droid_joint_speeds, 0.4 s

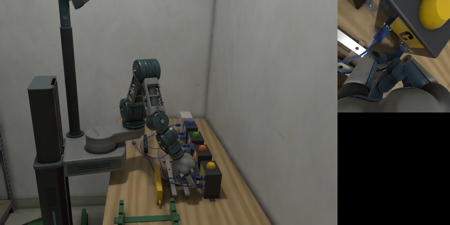R joints -13 92 28 130 -27 10 29, 431 -265 60, 47 -8 -88, -18 -98 0, 5, tips 0 -12 158, -23 0 98, 0 12 158, 10 0 138. Torso joints 585. Base. Camera 8 -1229 770, 28 90 -34, 96 -28 4

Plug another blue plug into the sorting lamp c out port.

[-0.01, -0.05, 0.01, -0.03, 0.01, -0.01, 0.06, 1.00, 0.000, 0.003, 0.003, 0.000, 0.000, 0.000, 0.000, -0.008, -0.003, 0.000, 0.000, 0.000, 0.000, 0.000, 0.000, 0.000]
